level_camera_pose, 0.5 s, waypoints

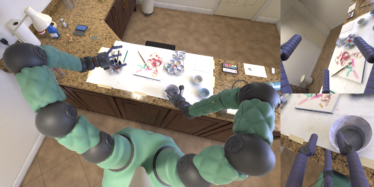R 208 862 417, -30 57 77, 89 -14 44, 42. L -98 609 542, 93 7 36, 32 32 -89, 102. Camera 980, 0 90 43, 100 0 0
R552716354470557577589486544042 L475652386593507536532532411102

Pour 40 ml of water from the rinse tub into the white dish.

R551720356470557577589486544039
